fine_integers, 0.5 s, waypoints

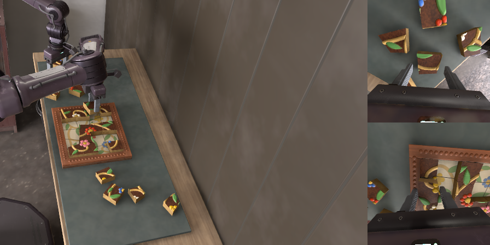R 459 104 81, 0 0 -100, 10 -100 0, 50. L 368 365 63, 0 0 -100, -85 -52 0, 72. Base. Camera 96 -1156 1245, 40 63 -67, 91 -38 18
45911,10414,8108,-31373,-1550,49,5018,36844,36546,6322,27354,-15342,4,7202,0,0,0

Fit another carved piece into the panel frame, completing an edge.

45953,10318,6686,-31373,-1549,50,4047,36945,36609,5153,27275,-15455,0,7202,-3,6,-2
